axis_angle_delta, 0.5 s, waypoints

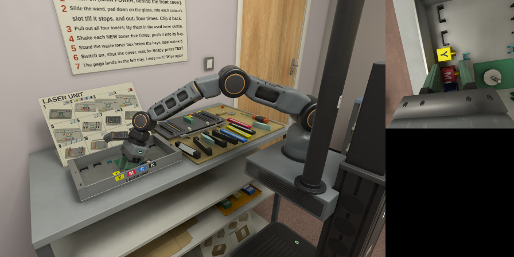R 398 592 43, 0 51 -86, 100 1 1, 38. Base. Camera -307 773 495, 75 -52 -40, -58 -81 -4

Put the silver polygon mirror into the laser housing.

position: 1.0 -3.3 5.8; rotation: -0.40 0.25 -0.88 1.3; gripper: 4.9
base: 0.0 0.0 0.0
